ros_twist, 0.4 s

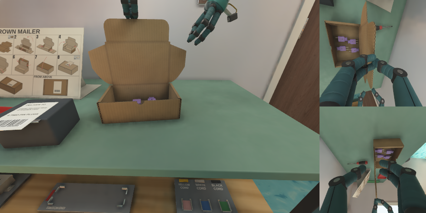R 667 -182 226, 2 55 -84, -100 0 -3, 30, tips 0 -24 145, 12 23 146, -12 23 147. L 652 18 288, 37 1 -93, 93 -1 37, 0, tips 0 7 144, 12 -1 144, -12 1 144. Base. Head -7 28. Camera 193 -11 221, 88 -10 -47, -12 -99 0

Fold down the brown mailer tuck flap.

right_twist: {linear: {x: 0.000, y: 0.000, z: 0.000}, angular: {x: 0.00, y: 0.00, z: 0.00}}
right_gripper: {position: 0.030}
right_thumb: {thumb_x: 0.000, thumb_y: 0.000, thumb_z: 0.000}
right_index: {index_x: 0.000, index_y: 0.000, index_z: 0.000}
right_middle: {middle_x: 0.000, middle_y: 0.000, middle_z: 0.000}
left_twist: {linear: {x: -0.061, y: 0.001, z: -0.019}, angular: {x: 0.00, y: 0.00, z: 0.00}}
left_gripper: {position: 0.000}
left_thumb: {thumb_x: 0.000, thumb_y: -0.022, thumb_z: -0.014}
left_index: {index_x: 0.000, index_y: 0.020, index_z: -0.008}
left_middle: {middle_x: 0.000, middle_y: 0.017, middle_z: -0.009}
cmd_vel: {linear: {x: 0.000, y: 0.000}, angular: {z: 0.000}}
head: {pan: 0.00, tilt: 0.00}
